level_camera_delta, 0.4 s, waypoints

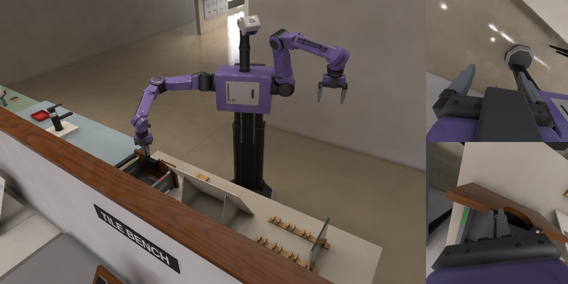R -449 985 1377, 0 100 0, 100 0 -1, 8. L 519 659 1277, 0 100 0, -96 0 26, 94. Base. Camera 1157, -4 56 83, 100 6 0

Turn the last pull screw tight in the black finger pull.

R500498500500500500515 L500500500500500500500 B500500500
